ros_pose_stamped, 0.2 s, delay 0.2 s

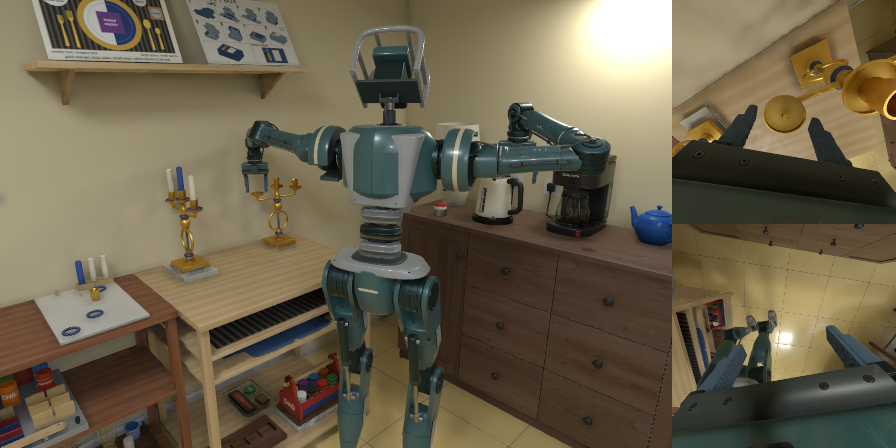R 300 -335 409, 0 0 -100, 0 -100 0, 110. L 329 732 275, 0 0 -100, 45 -89 0, 71. Base. Camera -1263 -485 696, 85 44 -28, 45 -89 -2
right_pose: {position: {x: 0.2996, y: -0.3347, z: 0.4093}, orientation: {x: -1.000, y: 0.000, z: 0.000, w: 0.002}}
right_gripper: {position: 0.1100}
left_pose: {position: {x: 0.3288, y: 0.7321, z: 0.2754}, orientation: {x: 0.972, y: 0.234, z: -0.001, w: 0.001}}
left_gripper: {position: 0.0708}
base: {forward: 0.0000, left: 0.0000, turn_left: 0.000}

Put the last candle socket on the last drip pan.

right_pose: {position: {x: 0.2995, y: -0.3351, z: 0.4092}, orientation: {x: -1.000, y: 0.000, z: 0.000, w: 0.002}}
left_pose: {position: {x: 0.3243, y: 0.7192, z: 0.3403}, orientation: {x: 0.972, y: 0.234, z: -0.001, w: 0.002}}
base: {forward: -0.0002, left: 0.0000, turn_left: 0.000}
